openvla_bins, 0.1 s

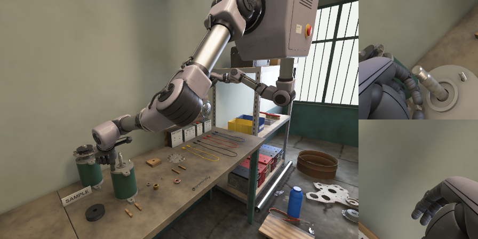R 188 -251 1248, -64 56 53, -62 -78 8, 36, tips 15 22 124, 23 73 126, 5 73 125, -11 40 66, -27 38 59. L -290 214 751, 6 96 28, 55 20 -81, 1, tips 15 -34 108, 22 -57 109, 5 -44 70, -11 -41 62, -27 -39 56. Base. Camera 556, -6 -96 -29

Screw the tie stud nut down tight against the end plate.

128 128 128 128 128 128 96 128 128 128 128 128 128 128 128 128 128 128 128 128 128 128 128 128 128 127 98 119 10 128 128 128 128 128 128 128 128 128 128 128 128 128 128 128 128 128 128
